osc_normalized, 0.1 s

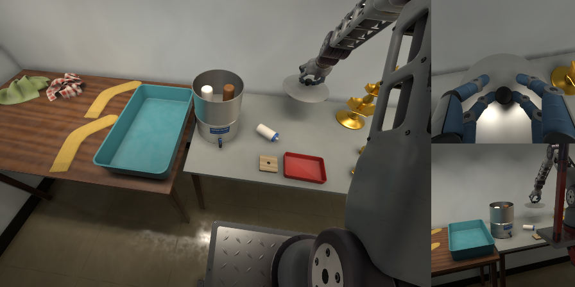R 996 -133 229, 54 -9 -84, -17 -99 0, 45, tips 18 -31 147, 18 30 146, -18 22 149, -18 -21 149. Base. Camera 228 200 729, 57 8 -82, 13 -99 0

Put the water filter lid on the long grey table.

[-0.001, 0.000, -0.158, 0.000, 0.000, 0.000, 0.28, 0.000, 0.000, 0.000, 0.000, 0.000, 0.000, 0.000, 0.000, 0.000, 0.000, 0.000, 0.000, 0.000, 0.000, 0.000]
